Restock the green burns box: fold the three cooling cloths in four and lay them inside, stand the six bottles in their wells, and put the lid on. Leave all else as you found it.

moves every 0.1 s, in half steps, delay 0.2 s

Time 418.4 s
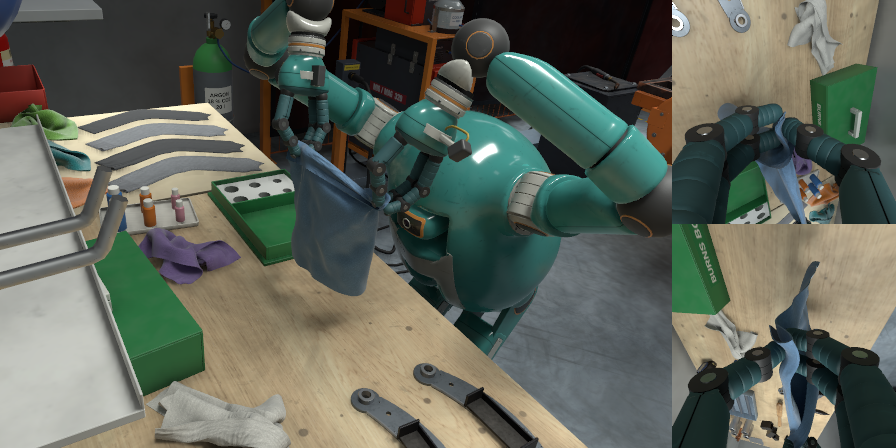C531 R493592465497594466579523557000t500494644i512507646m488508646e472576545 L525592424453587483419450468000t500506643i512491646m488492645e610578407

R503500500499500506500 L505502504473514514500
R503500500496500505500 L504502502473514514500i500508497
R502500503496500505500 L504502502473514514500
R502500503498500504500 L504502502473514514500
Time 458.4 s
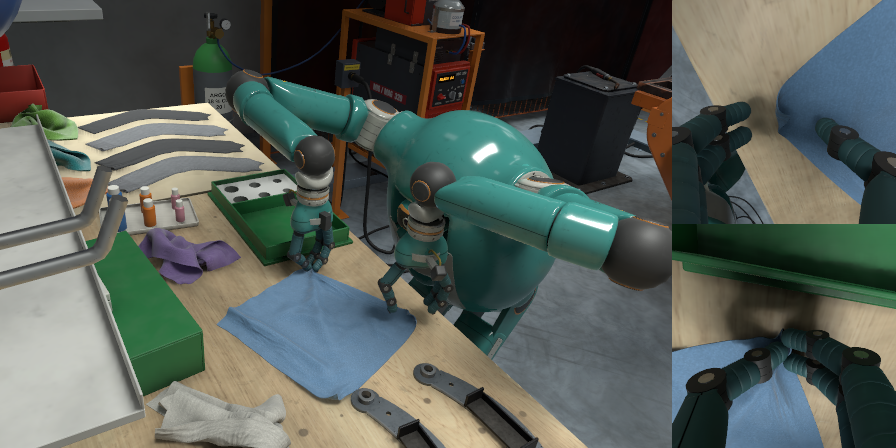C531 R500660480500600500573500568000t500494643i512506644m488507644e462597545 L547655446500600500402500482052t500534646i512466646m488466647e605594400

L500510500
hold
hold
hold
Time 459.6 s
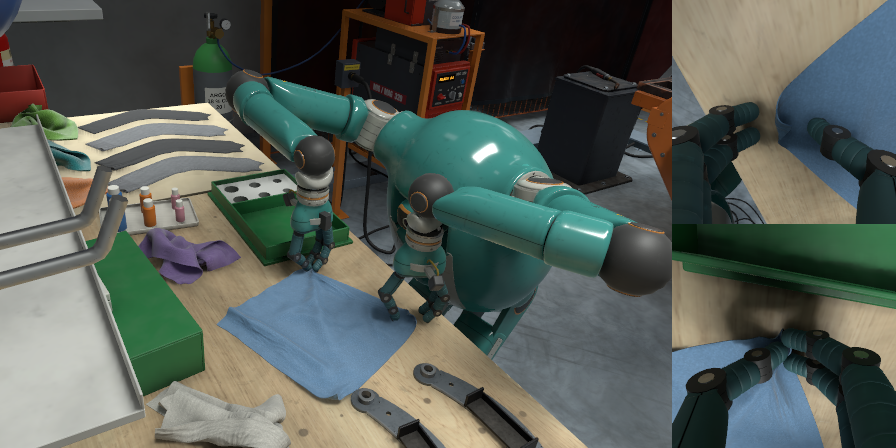C531 R500660480500600500573500568000t500494643i512506644m488507644e462597545 L547659446500600500402500482037t500527645i512473646m488473646e605596400

Lt500495499i500505499m500505499
Lt500499500i500500501m500501500
Lt500496499i500503500m500503500
Lt500501501i500500501m500500501
Lt500498500i500502500m500501500
Lt500499501i500503500m500502500
Lt500498500
Lt500494499i500505499m500505499
Lt500499500i500501500m500501500
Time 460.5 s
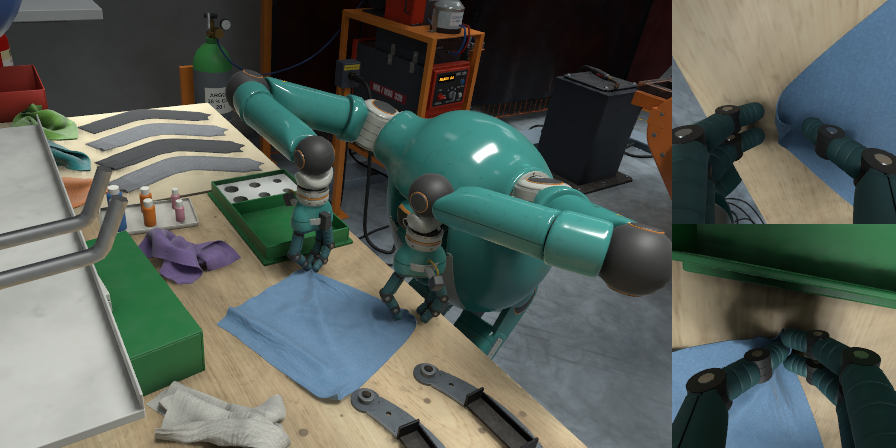C531 R500660480500600500573500568000t500494643i512506644m488507644e462597545 L547659446500600500402500482029t500523645i512477647m488477646e605596400

Lt500495499i500504499m500503499
Lt500501501i500499501m500499501
Lt500497500i500502500m500502500
Lt500500501i500502501m500501501
Lt500498500i500502500m500501500
Lt500494498i500505499m500504499
Lt500501500i500501500m500502500
Lt500499500i500503500m500504500
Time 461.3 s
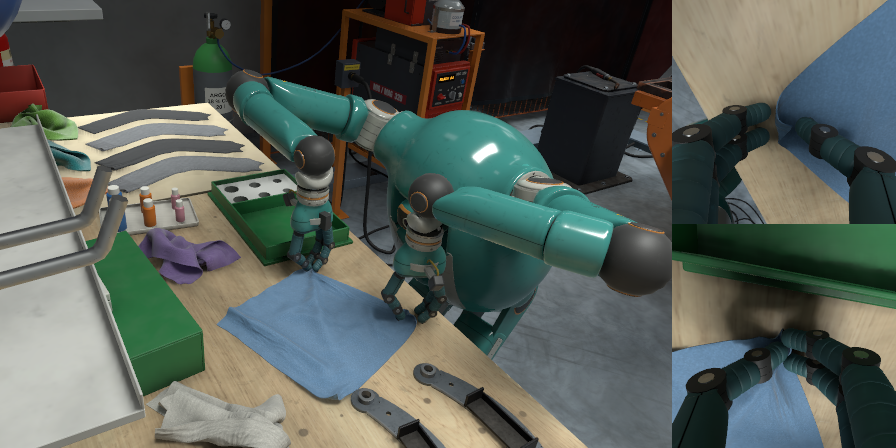C531 R500660480500600500573500568000t500494643i512506644m488507644e462597545 L547659446500600500402500482020t500518645i512482647m488480646e605596400

hold
Lt500498500m500501500
Lt500499500m500502500
Lt500498499i500502499
Lt500494498i500506498m500505498
Lt500490496i500508497m500507497
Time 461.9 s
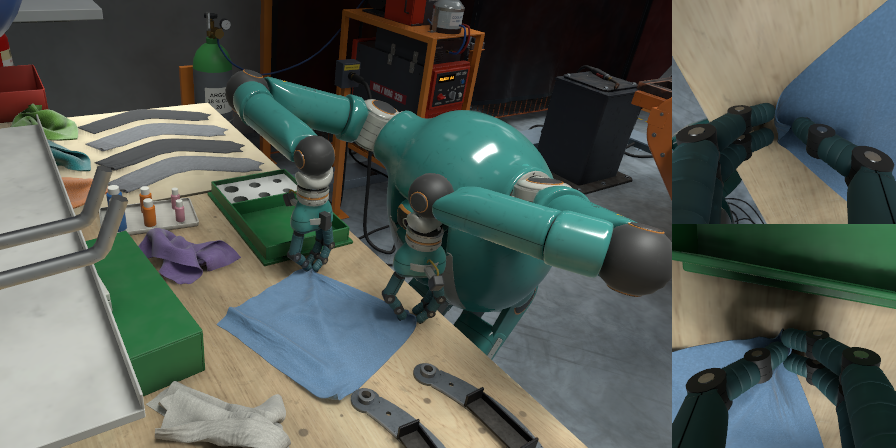C531 R500660480500600500573500568000t500494643i512506644m488507644e462597545 L547659446500600500402500482013t500515645i512485646m488485646e605596400

Lt500492497
Lt500495498i500505499m500505499
Lt500497500
Lt500498500i500502500
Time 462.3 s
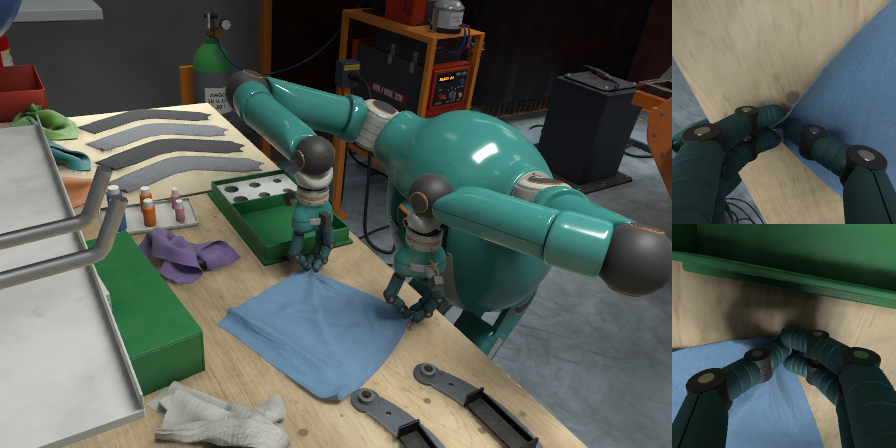C531 R500660480500600500573500568000t500494643i512506644m488507644e462597545 L547659446500600500402500482000t500507642i512492644m488491644e605596400

Lt500497500i500503500m500503500
Lt500497499
Li500504499m500504499
Lt500496499i500504499
Lm500504499
hold
Lt500495498i500505498
Lm500505498
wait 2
R499496498 L498492497502496503500
R496486495503498500500 L496484495505492506500
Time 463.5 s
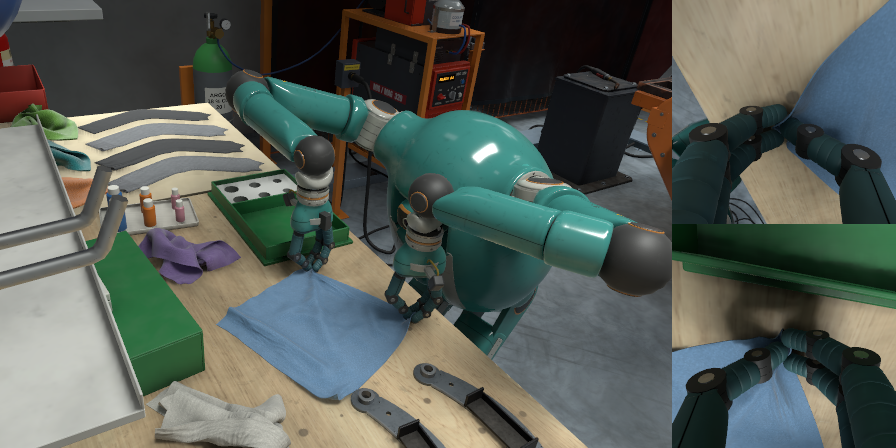C531 R500660480500600500573500568000t500494643i512506644m488507644e462597545 L547659446500600500402500482000t500506643i512494645m488493645e605596400

R494472492 L495474491508488507500
R491462489500498500500 L494466489510484510500
R487454487498496501500 L493456488510482513500
R486450485497494502500 L489452486511480514500
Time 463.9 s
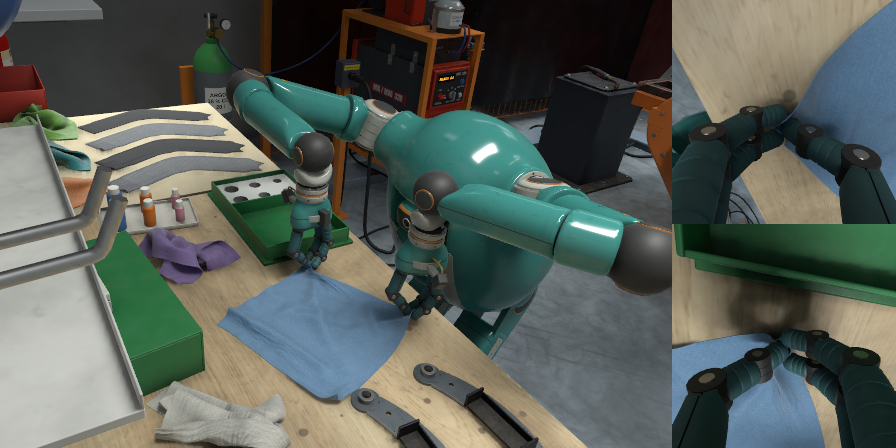C531 R499657479500600501573499569000t500495643i512506644m488506645e463596544 L546656445496600503403497477000t500506643i512494645m488493645e609596400

R482448483493490501500 L486450485509478515500
R481448485490488500500 L486448485509478515500
R478446484488488501500 L485446487509478515500
R477444483488488501500 L485446487507478515500
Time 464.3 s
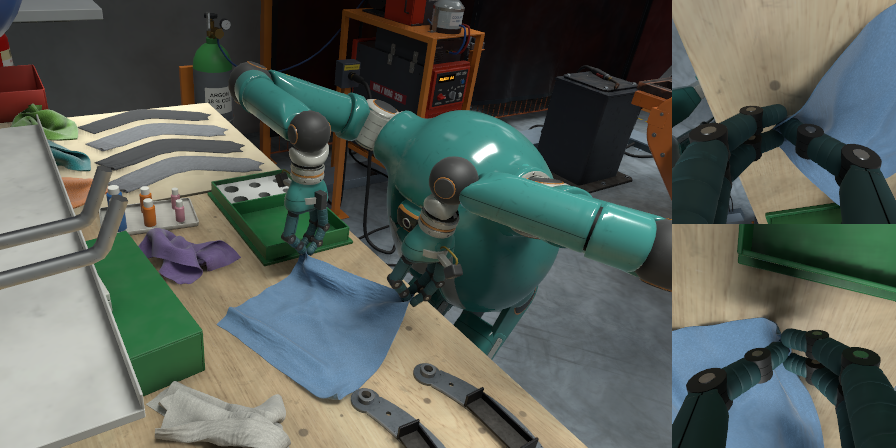C531 R496646476500600498569501572000t500495643i512506644m488506645e464592545 L544646442484598509408489462000t500506643i512494645m488493645e618594401

R477444483487488500500 L486446485507478515500
R475446481487488500500 L483446485507478515500
R475446481488488501500 L482444483507478515500
R475446481488488501500 L482444483508480517500
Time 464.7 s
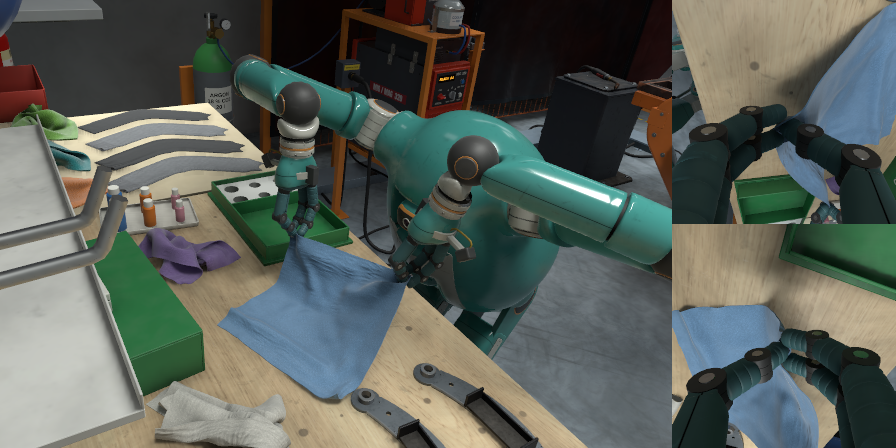C531 R491632472501599488561509578000t500495643i512506644m488506645e464588548 L540632439470595511419481445000t500506643i512494645m488493645e624593403

R477446480488488501500 L482448483508482517500
R477446480488490501500e508482501 L482448483505482516500
R477448477488494501500 L484448482504486515500e505490506
R477448477490498503500 L484448479503492513500e502488506
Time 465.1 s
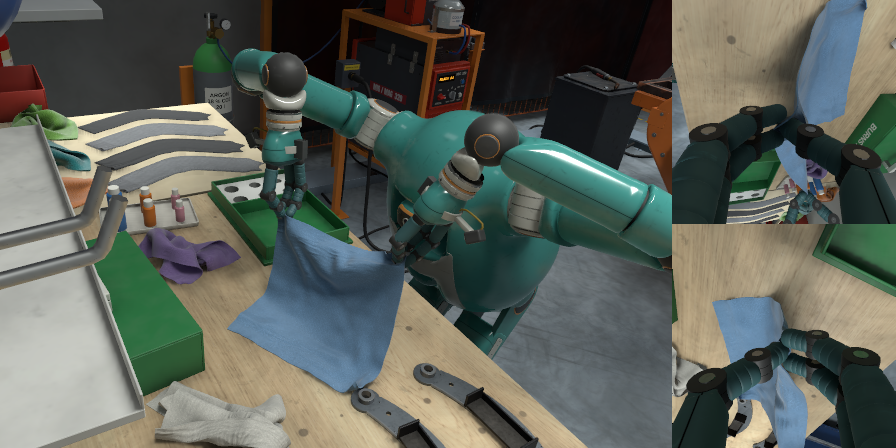C531 R486622468502598480555515582000t500495643i512506644m488506645e465586548 L536622436458590511429476433000t500506643i512494645m488493645e626592404

R480450475490498503500 L483450478503494513500
R482448473488498504500 L483452475503492513500
R481450472490498503500 L485450474503492513500
R482450471490498503500 L485450474503494513500
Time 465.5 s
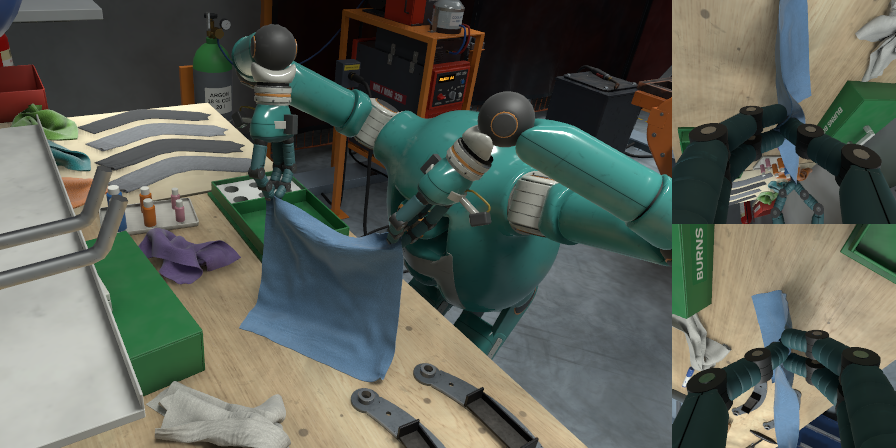C531 R482610463502596473552523583000t500495643i512506644m488506645e467582547 L532610431448585510438470427000t500506643i512494645m488493645e627590405

R483450468488498504500 L485450471503494513500
R483450468491498505500 L487452470503492513500
R484454469491498505500 L488456471503492513500
R486460473490498503500 L489460476501494512500
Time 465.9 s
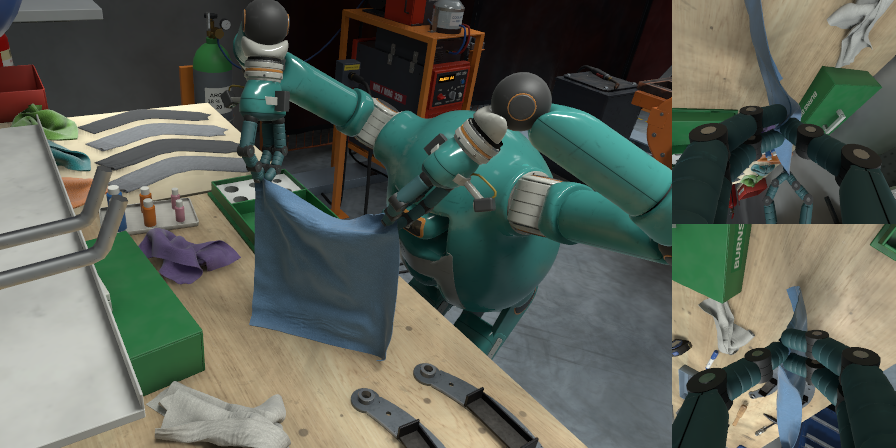C531 R478599456500594465549530581000t500495643i512506644m488506645e471579543 L529599425440579508445466424000t500506643i512494645m488493645e626589405

R490468480 L491468482502496509500
R493478485496500501500 L493478488502498506500
R498490491 L497490492500498503500
R499496498498500501500
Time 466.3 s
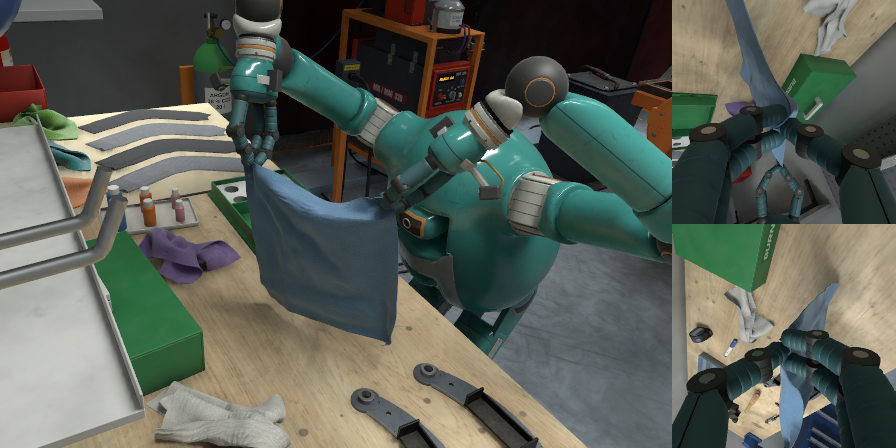C531 R475590450499591460548536580000t500495643i512506644m488506645e475576538 L526590420433574507451463421000t500506643i512494645m488493645e626589405

L500500500
hold
Rt500505498
hold
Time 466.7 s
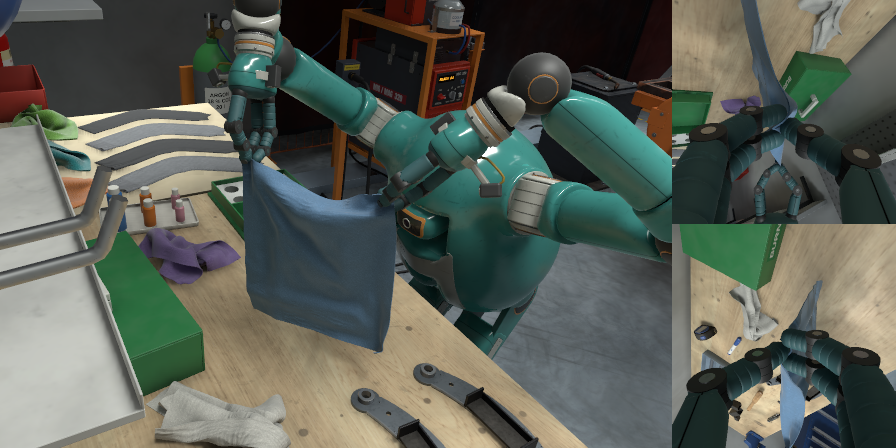C531 R475589449499591458547537580000t500495643i512506644m488506645e476575537 L526588419432573506453463420000t500506643i512494645m488493645e625589405

hold
Ri500496499
Rm500496499
hold
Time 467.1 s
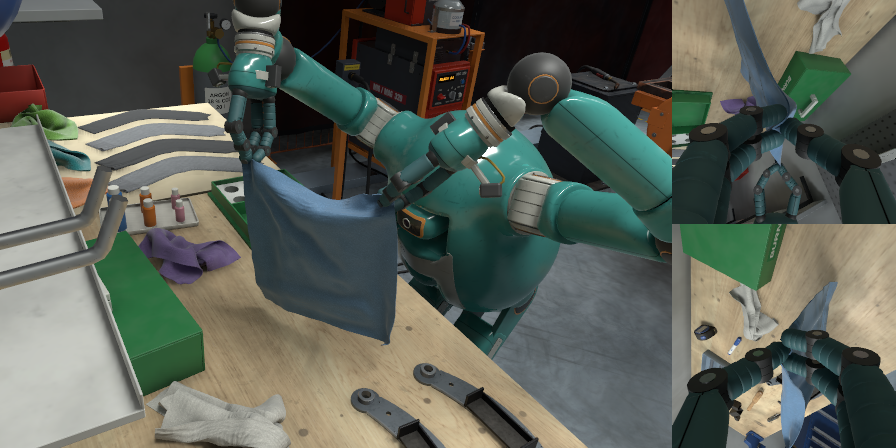C531 R475589449499591458547537580000t500495643i512506644m488506645e476575537 L526588419432573506453463420000t500506643i512494645m488493645e625589405

R499506498502500499500 L500504500502500499500
R499514498505500496500m500495498 L502514499505500496500
R497524500508498494500 L502526496508500494500
R497532502511500494500 L503534498510500490500
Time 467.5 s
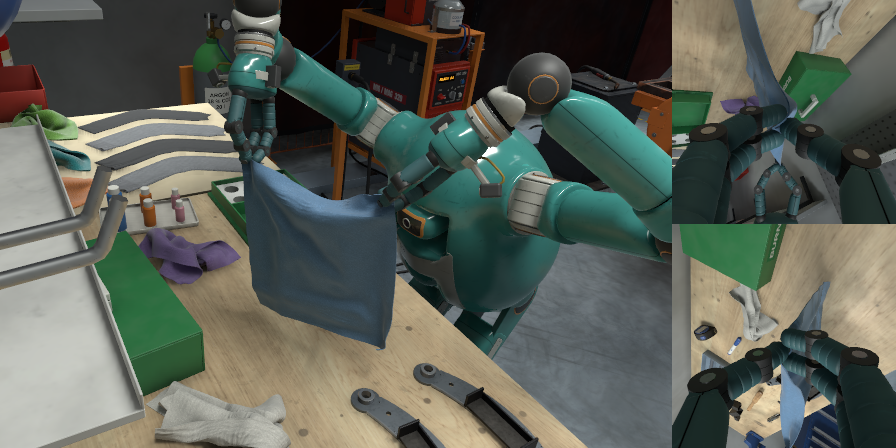C531 R475589449499591459548537580000t500495643i512506645m488506645e476576537 L526589419432573506452463420000t500506643i512494645m488493645e625589405

R496540505512500493500t500506498 L504540502510498487500
R500542510514500492500 L506542508510498487500
R508542519511500491500 L511542517510500490500
R516540528509500493500i500495498 L516540528508500491500
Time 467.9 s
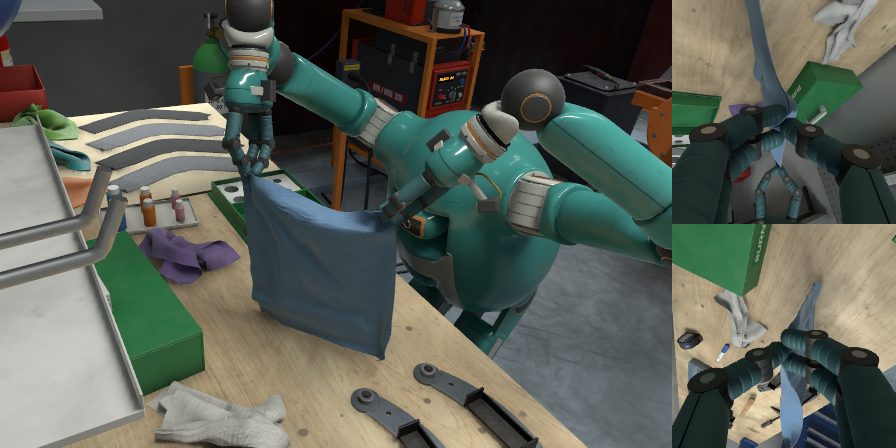C531 R474597450504594467549527583000t500495643i512506645m488506645e475579534 L527597419438578512451473417000t500506643i512494645m488493645e626591404

R520538532511500494500m500495498 L520538532507498489500
R521538534509500495500 L520536532505498491500
R522538531508500497500 L519536531505500491500
R519538531508500497500t500506497 L519536531504500492500
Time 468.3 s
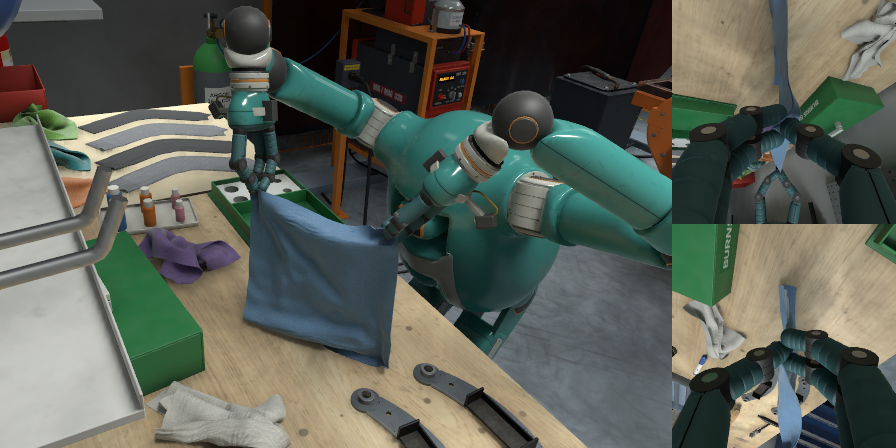C531 R477605455508596474550519585000t500496643i512506645m488506645e471582538 L530605424443581516450481416000t500506643i512494645m488493645e628592404

R518536529508500497500 L519538531505500494500
R519536531506500495500 L519536531505500494500
R519536531506500495500 L519536531504500492500
R519536531506500498500e488508524 L517536532502500493500
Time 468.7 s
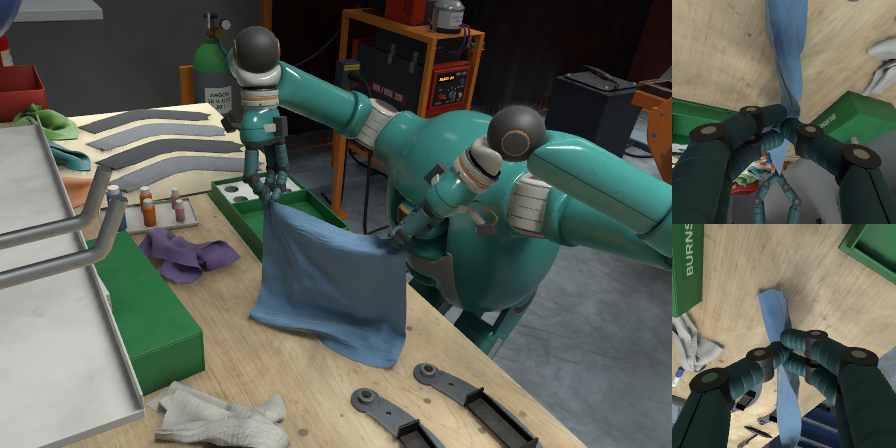C531 R481613462510597479550513585000t500496643i512505645m488506645e467586543 L534613431448583518449487415000t500506643i512494645m488493645e631593405

R520536532506500498500e490506526 L517536532502500493500
R520536532508500497500 L520534532505500494500
R520536532508500497500 L520534532505500494500
R520534532508500497500 L519534531504500492500
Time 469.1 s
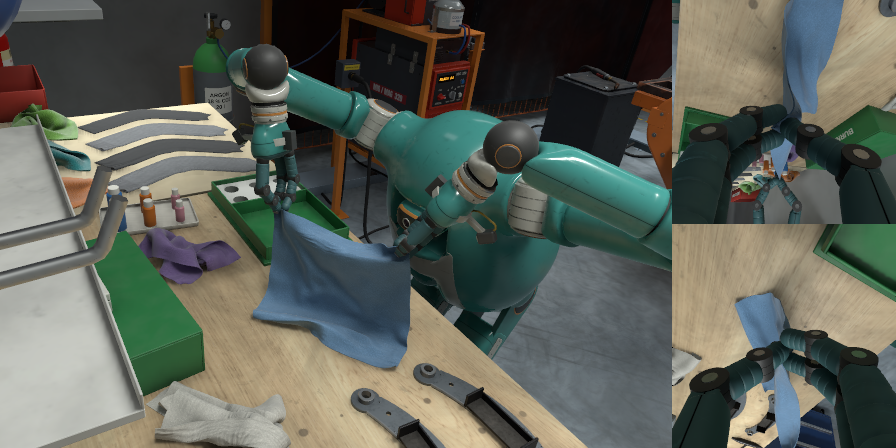C531 R485621469512598483551509586000t500496643i512505645m488506645e464588549 L538621438452586520449492414000t500506643i512494645m488493645e634594405

R520532530506500498500 L519532531502500493500
R518530529506500498500 L518530529504500495500
R515524526505500496500 L516524523504500495500
R512518519503500498500 L511518517
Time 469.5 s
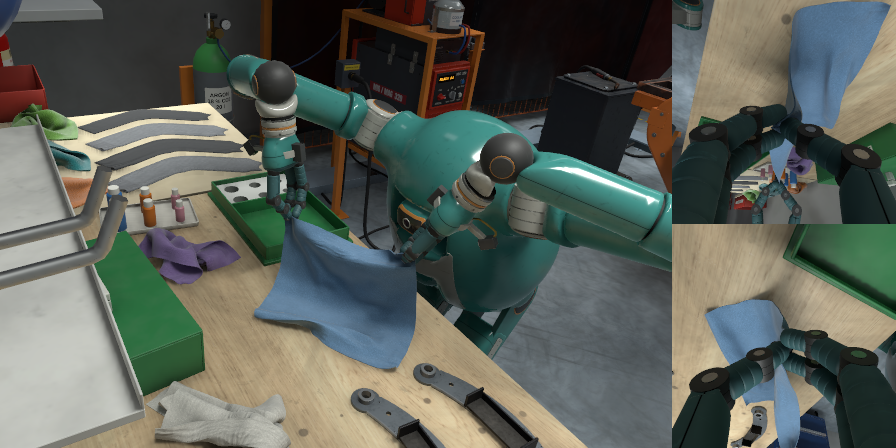C531 R490630477514598488551503586000t500496643i512505645m488506645e461591554 L543629446457587523449497414000t500506643i512494645m488493645e636595406

R507512509 L506512511500500497500
R502506503502498499500 L504504505
L501500502
hold
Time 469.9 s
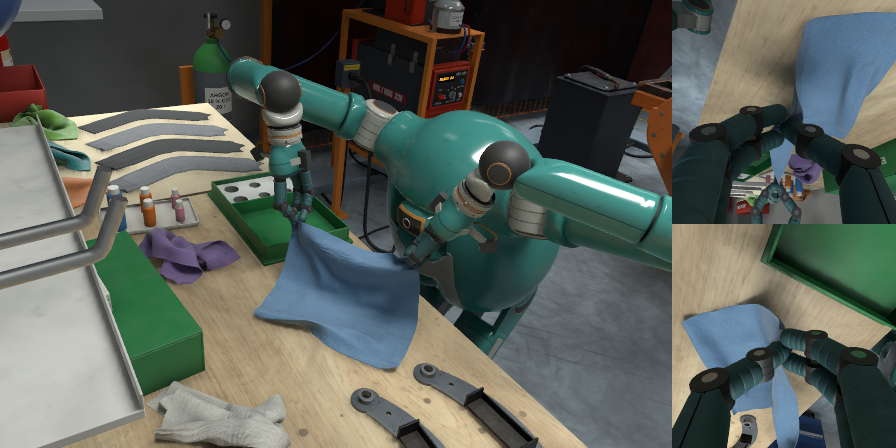C531 R492633481515598490551501586000t500496643i512505645m488506645e461592556 L545633449459588524449499414000t500506643i512494645m488493645e636595406

hold
R501500492501500502500 L501500492502498499500
R501500482 L501500484500496497500
R501500472501498502500 L502502476502494496500
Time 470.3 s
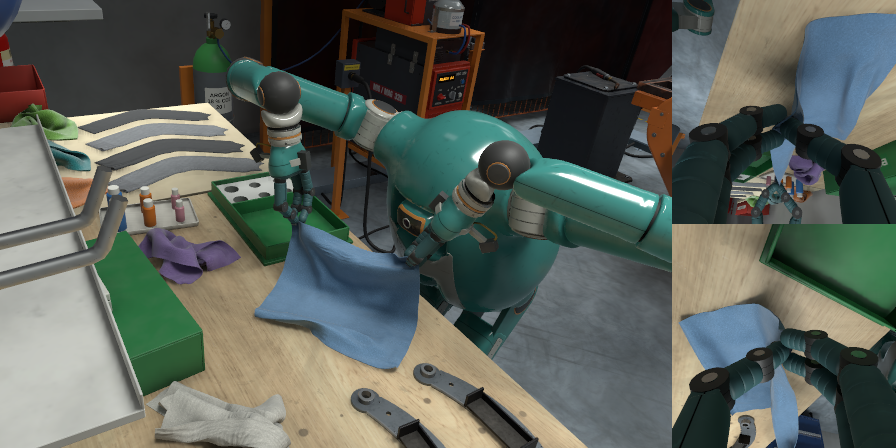C531 R492633481515598491551500586000t500496643i512505645m488506645e461593556 L545633450459588524449500414000t500506643i512494645m488493645e636595406

R500502464501498502500 L502502470501490494500
R498504458501498502500 L503504465501488494500
R496504455501498504500 L501506462502488493500
R494504456501498504500 L498506461501488492500
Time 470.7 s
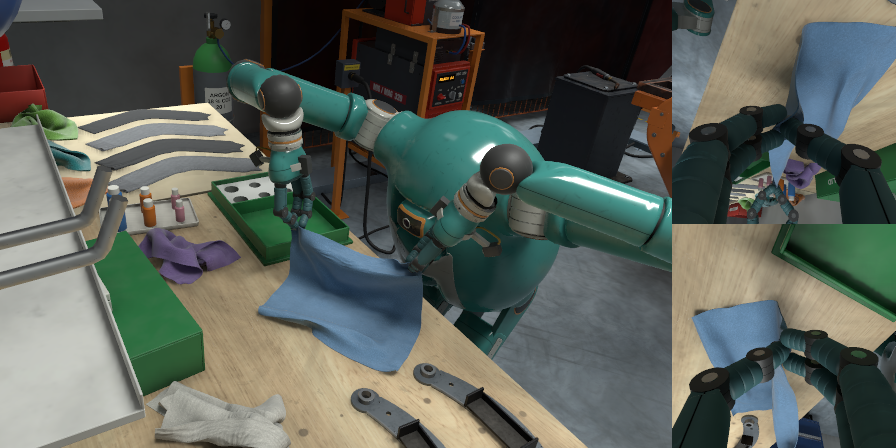C531 R492633475514599492550500587000t500496643i512505645m488506645e462593549 L545633445461589523453502412000t500506643i512494645m488493645e637595406

R492506461501498502500 L493506465501486492500
R489510463504498502500 L490510467501488489500
R486512465506498501500 L488514469503490488500e475494494
R484518467507498499500 L485518468503488485500
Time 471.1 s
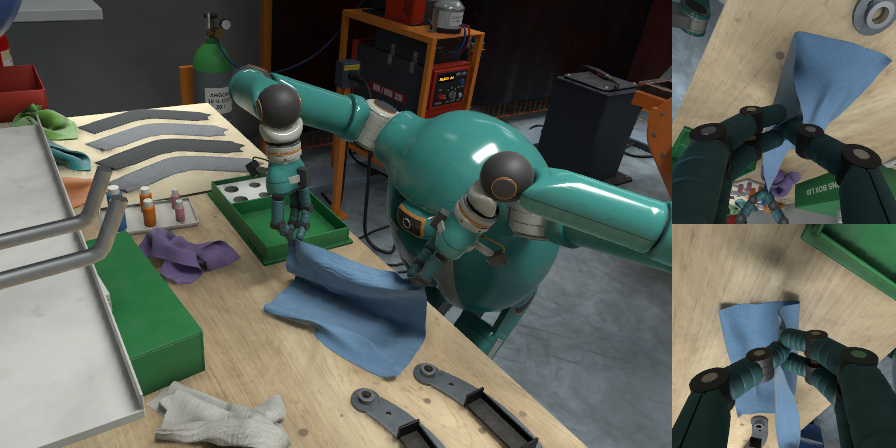C531 R491634466513599494548499588000t500496643i512505645m488506645e465593540 L545634437464591521462506408000t500506643i512494645m488493645e637596406

R483524468510500500500 L481522469505488484500
R481530469510500500500 L481530469505490481500
R481532469510500500500 L481534469504490482500
R481534469509500498500 L480534470504488482500
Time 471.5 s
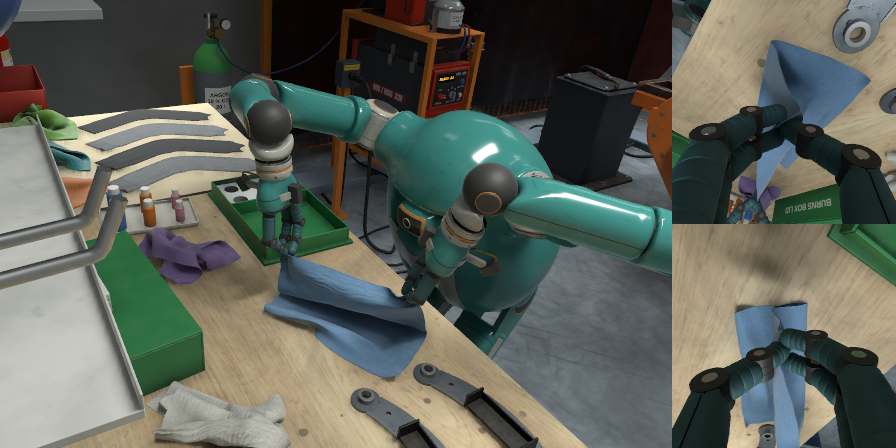C531 R488639458513599501547493588000t500496643i512505645m488506645e470596529 L541639429474594522472514405000t500506643i512494645m488493645e628595403

R482534471509500498500 L481532472505488484500
R484534472508500501500 L482532473504492482500
R484532472508500501500 L485532474502494483500
R484530477508500501500 L486530475501494484500
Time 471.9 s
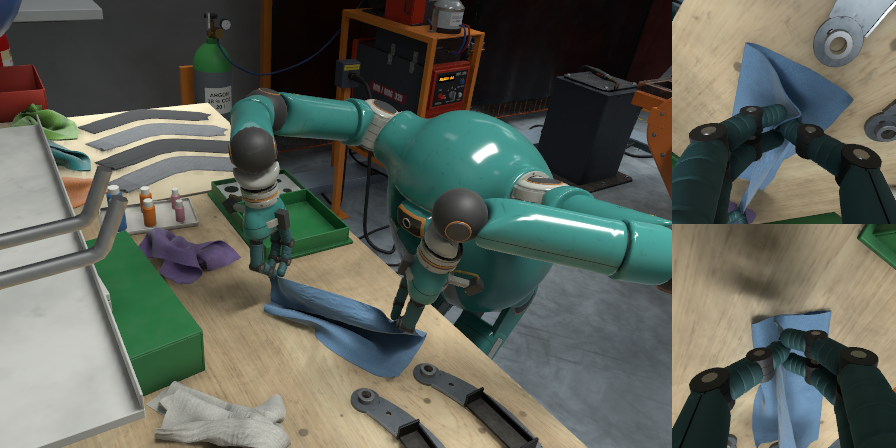C531 R484645452515599508547486587000t500496643i512505645m488506645e474600521 L538646423484596523481520404000t500506643i512494645m488493645e621596401

R488528479508500501500 L487528480500494487500
R492522483 L491522485500496490500
R493516488503500500500 L494516489499498493500
L496508495
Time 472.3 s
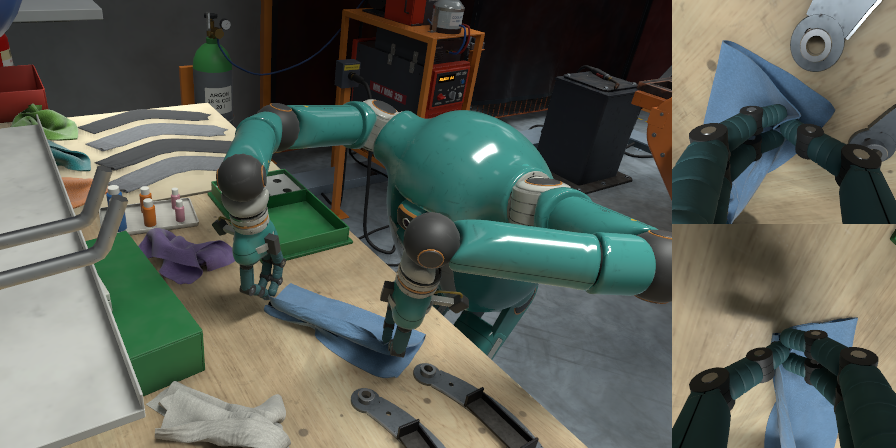C531 R481653446514598515547480586000t500496643i512505645m488506645e482605511 L535653417495597525489524404000t500506643i512494645m488493645e611599399

R499502498
hold
hold
R499504498 L500504497
R499508496 L499508496
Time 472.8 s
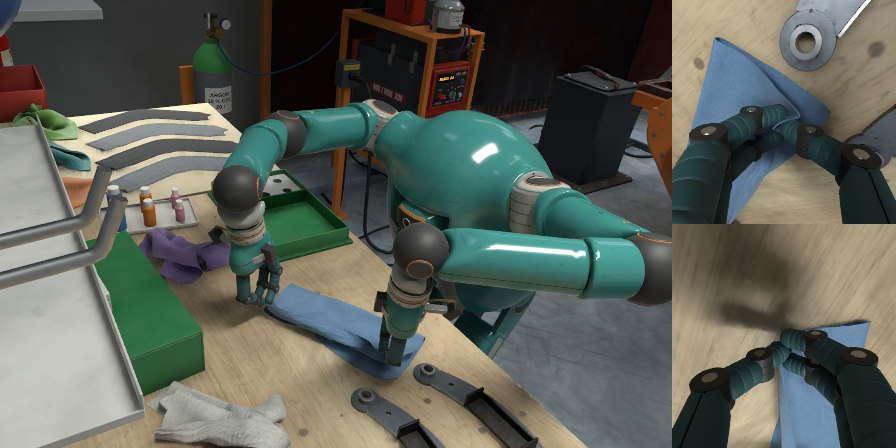C531 R480654445514598516547479586000t500496643i512505645m488506645e484605509 L534654416497597525490524404000t500506643i512494645m488493645e610599399

R499510496 L501510494
R499510496 L501510494
R499510498 L499510496
R499510498 L499508496
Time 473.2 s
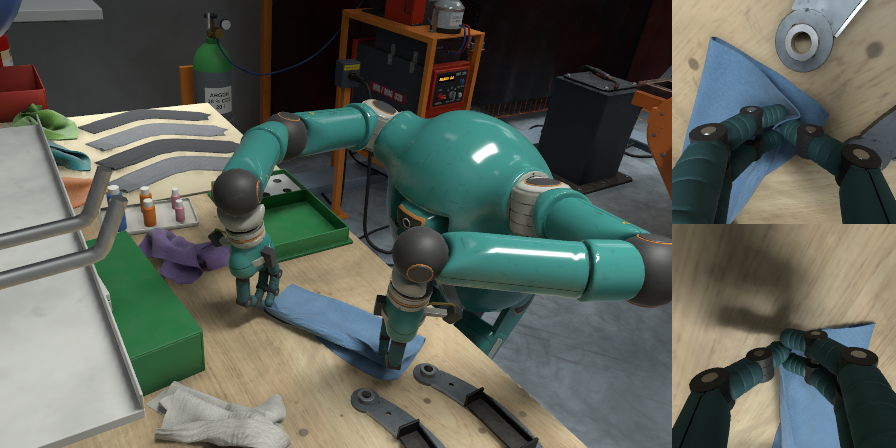C531 R480656445514598516547479586000t500496643i512505645m488505645e484606509 L534656415497597525490524404000t500506643i512494645m488493645e610599399

R499506498 L500506497502500499500
hold
hold
hold
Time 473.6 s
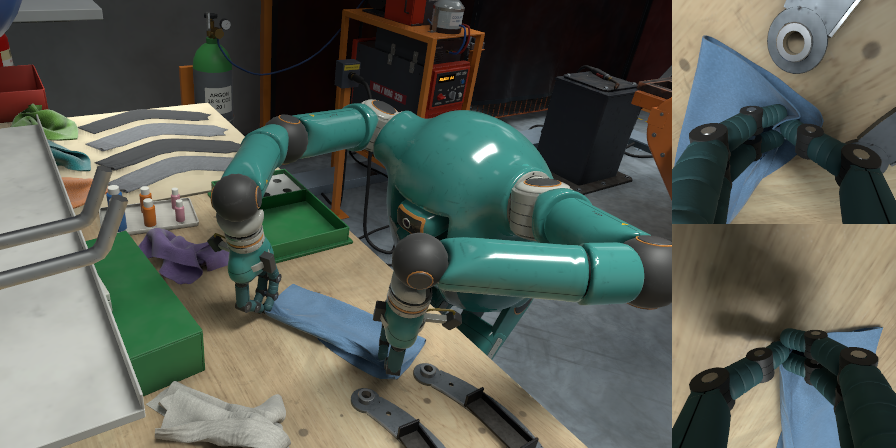C531 R480657444514598516547479586000t500496643i512505645m488506645e485607508 L534658415498597525490525404000t500506643i512494645m488493645e610600399

hold
Rt500504498i500497499m500497499 Lt500496499i500503499m500504499
Rt500499500i500501500m500501500 Lt500502500i500499500m500500501
Rt500492502i500506502m500506502 Lt500507502i500494501m500495501
Rt500491502i500507502m500507502 Lt500508502i500493501m500494501
Rt500491502i500507502m500507502 Lt500507502m500494501
Rt500496501i500504501m500504501 Li500497501m500497501
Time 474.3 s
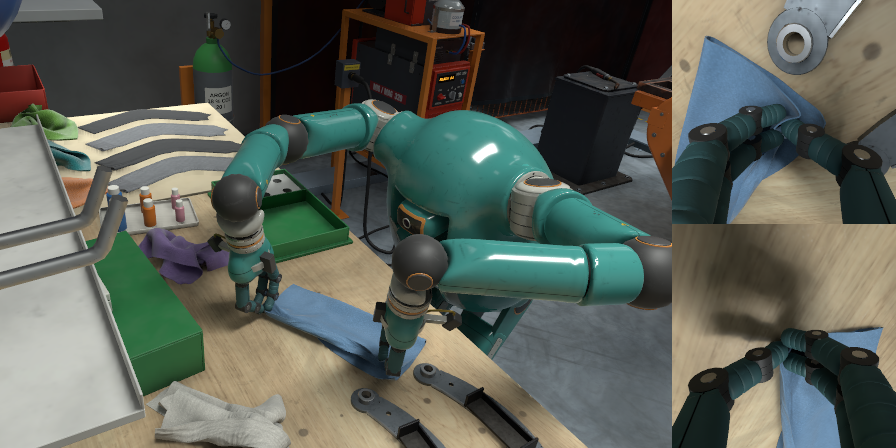C531 R480657444514598516547479586000t500492644i512508646m488508646e485607508 L534658415498597525490525404001t500509644i512491645m488491646e610600399

Rm500501500
Rt500499500i500501500m500501500 Lt500502500i500498500m500498500
Rt500498500i500502500m500502500 Lt500502500i500498500m500498500
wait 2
Lt500502500i500498500m500498500
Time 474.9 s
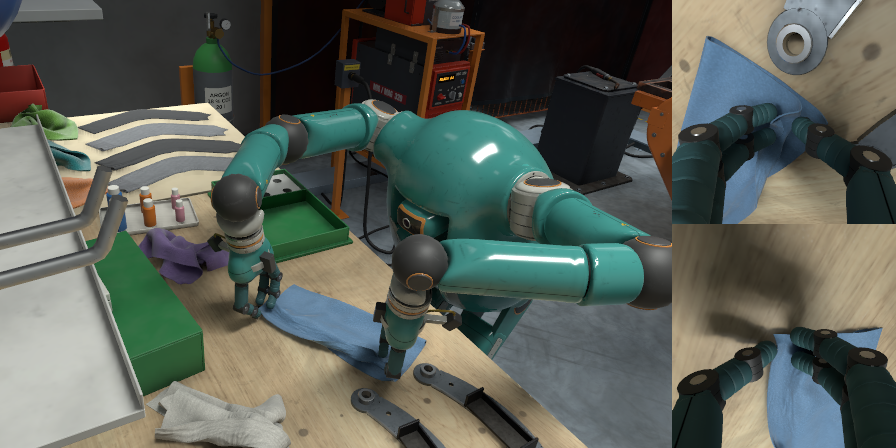C531 R480657444514598516547479586012t500484646i512514647m488514647e485607508 L534658415498597525490525404013t500516645i512486647m488485647e610600399

Rt500497500i500503500m500503500 Lt500503500i500497500m500497500
hold
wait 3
Ri500501500m500501500 Lt500502500i500498500m500498500
Rt500498500i500503500m500503500
